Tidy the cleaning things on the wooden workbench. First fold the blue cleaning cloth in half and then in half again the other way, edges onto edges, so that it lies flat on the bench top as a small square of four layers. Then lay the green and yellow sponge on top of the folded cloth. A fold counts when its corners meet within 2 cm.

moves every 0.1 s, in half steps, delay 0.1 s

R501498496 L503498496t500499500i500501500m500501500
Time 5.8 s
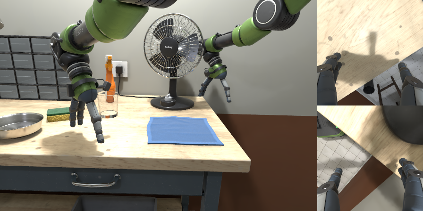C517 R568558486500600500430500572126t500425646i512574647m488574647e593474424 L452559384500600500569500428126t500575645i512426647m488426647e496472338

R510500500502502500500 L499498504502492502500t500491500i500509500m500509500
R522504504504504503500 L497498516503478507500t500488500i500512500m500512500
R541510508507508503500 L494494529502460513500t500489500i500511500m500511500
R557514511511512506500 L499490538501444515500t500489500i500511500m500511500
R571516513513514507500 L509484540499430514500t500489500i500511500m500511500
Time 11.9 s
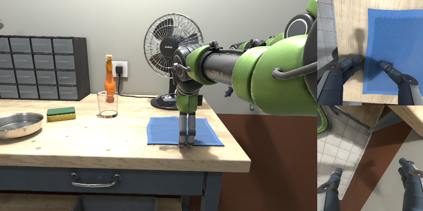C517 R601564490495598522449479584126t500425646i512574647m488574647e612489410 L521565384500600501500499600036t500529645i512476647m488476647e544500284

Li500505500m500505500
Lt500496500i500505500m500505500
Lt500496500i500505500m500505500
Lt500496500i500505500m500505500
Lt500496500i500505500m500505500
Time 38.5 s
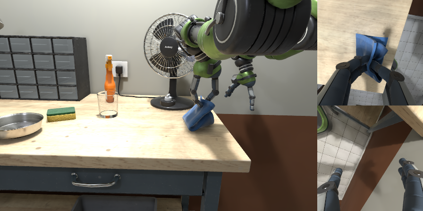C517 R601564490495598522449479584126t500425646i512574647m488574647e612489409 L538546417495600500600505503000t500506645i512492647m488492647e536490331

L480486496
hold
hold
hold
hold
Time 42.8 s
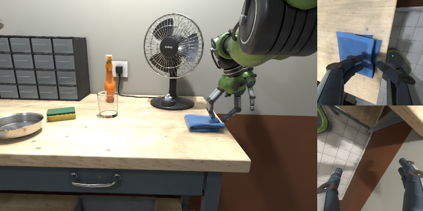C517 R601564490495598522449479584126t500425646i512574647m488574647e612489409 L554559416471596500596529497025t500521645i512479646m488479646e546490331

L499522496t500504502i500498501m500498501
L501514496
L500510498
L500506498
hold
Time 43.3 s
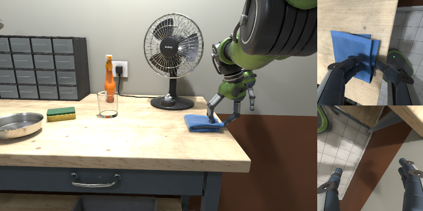C517 R601564490495598522449479583126t500425646i512574647m488574647e612489409 L554563416469595501595531497025t500522646i512480646m488480646e546490331

hold
Li500499501
Lm500498501
Li500499501
Lt500495500i500505500m500505500
L496498497i500506500
L493496497t500494500i500506500m500506500
L491496496t500494500i500506500m500506500
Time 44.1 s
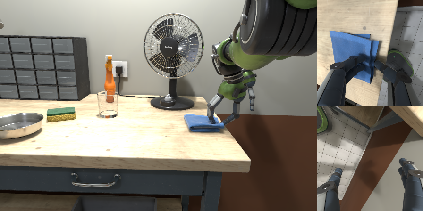C517 R601564490495598522449479584126t500425646i512574647m488574647e612489409 L554563416469595501595531497018t500518646i512483647m488483647e546490331

L491496496t500494500i500506500m500506500
L493496497t500494500i500507500m500506500
L492496499t500494500i500507500m500506500
L490494498t500494499i500507499m500506499
Lt500494499i500508499m500507499
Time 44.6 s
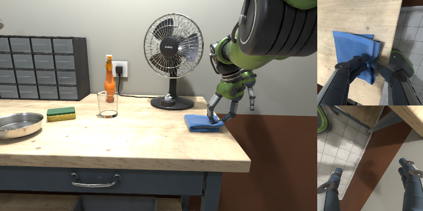C517 R601564490495598522449479584126t500425646i512574647m488574647e612489409 L552563416469595501595531497004t500511646i512490648m488489647e546490331

L494496497t500493499i500508499m500507499
Lt500498499i500508499m500507499
Li500505498m500508499
Lt500496498m500506498
Lt500483492i500513493m500512494
L501494496t500471484i500522488m500520488
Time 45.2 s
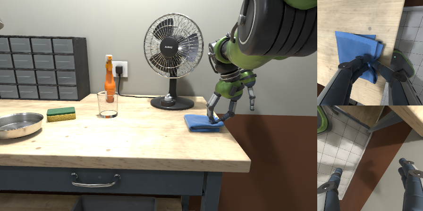C517 R601564490495598522449479584126t500425646i512574647m488574647e612489409 L552562416469595501595531497001t500511647i512494648m488493648e545491331

L501488496t500464476i500529483m500527483
L500480498t500466477
L498476498t500467478m500526485
L496476497
L496484497
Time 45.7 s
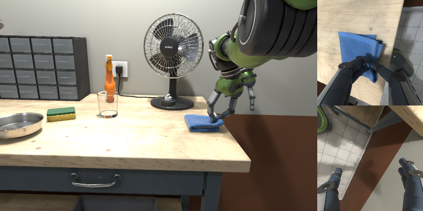C517 R601564490495598522449479584126t500425646i512574647m488574647e612489409 L551559416469595501595531497000t500508645i512495647m488494647e545491330

hold
hold
hold
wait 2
L489480496499500494500
L474458495499500485500
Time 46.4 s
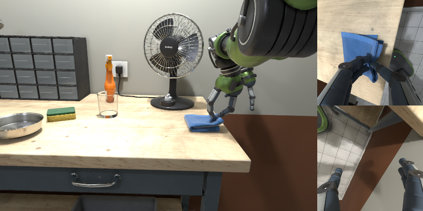C517 R601564490495598522449479584126t500425646i512574647m488574647e612489409 L551558416470595501595530497000t500508645i512495647m488494647e545491330

L456432498500500478500
L443416501499500471500
L436404504500500467500
L436400504498500467500
L444402504500500469500
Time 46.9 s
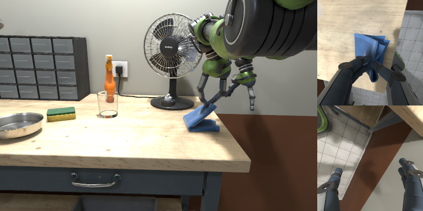C517 R601564490495598522449479584126t500425646i512574647m488574647e612489409 L542544417486599501599514497000t500508645i512495647m488494647e540491330

L457410502499500475500
L474424499499500484500
L488442498
L496464497
hold
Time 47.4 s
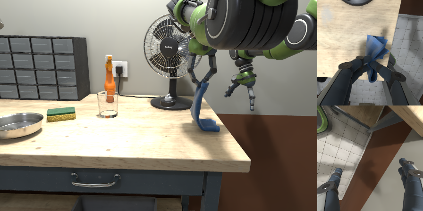C517 R601564490495598522449479584126t500425646i512574647m488574647e612489409 L536528417500600500600500497000t500508645i512495647m488495647e534489334

hold
hold
hold
hold
hold
L501498496
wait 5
L494484497506500491500
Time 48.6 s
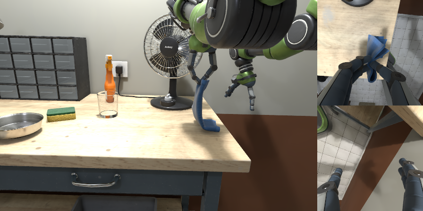C517 R601564490495598522449479584126t500425646i512574647m488574647e612489409 L536527417500600500600500497000t500508645i512495647m488495647e534488334

L489472496510502481500
L483462495517502475500
L479462494522502472500
L477468494521502475500
L476478496518502481500
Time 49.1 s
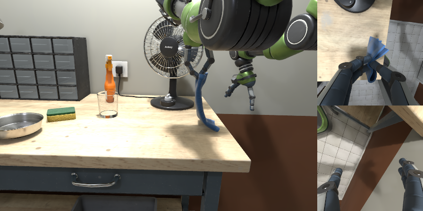C517 R601564490495598522449479584126t500425646i512574647m488574647e612489409 L534522417513599509599487496000t500508645i512495647m488495647e531489332

L484486497512502488500
hold
hold
L499498496
hold
hold
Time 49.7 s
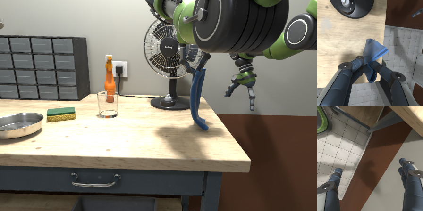C517 R601564490495598522449479584126t500425646i512574647m488574647e612489409 L531519418520597515598481494000t500508645i512495647m488495647e529490330

hold
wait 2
L492506499495498507500
L485514501489498514500
L479528504481498523500
L477538506479498526500
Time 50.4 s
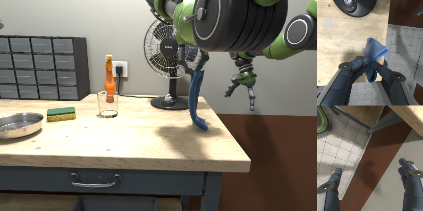C517 R601564490495598522449479584126t500425646i512574647m488574647e612489409 L530521418516598512599485495000t500508645i512495647m488495647e529489331

L478548506481498525500
L481548504484498521500
L487536502489500514500
L494520499494500509500
hold
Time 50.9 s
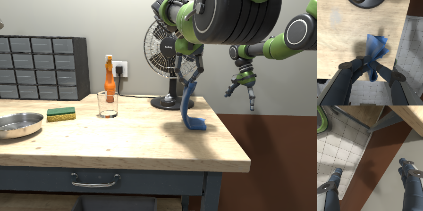C517 R601564490495598522449479584126t500425646i512574647m488574647e612489409 L526530419501600500600499497000t500508645i512495647m488495647e530487336

hold
hold
hold
L503490496502486500500
L503480494500470498500
L505466493501452494500
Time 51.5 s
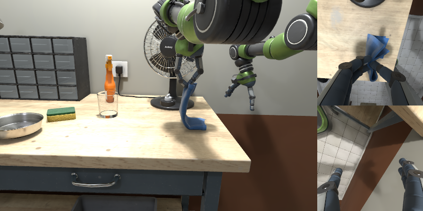C517 R601564490495598522449479584126t500425646i512574647m488574647e612489409 L525530419500600500600500498000t500508645i512495647m488495647e530487336

L506456491502440490500
L508448489506432481500
L510444488512428472500
L511446486520432459500
L511448486528440450500
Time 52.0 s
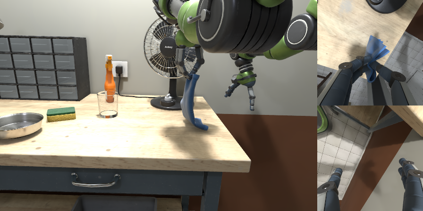C517 R601564490495598522449479584126t500425646i512574647m488574647e612489409 L527522418508600504593491537000t500508645i512496647m488495647e530490329

L509456483535452444500
L509464483541464443500
L507474485543474447500
L504482489539482455500
L501488492528490469500
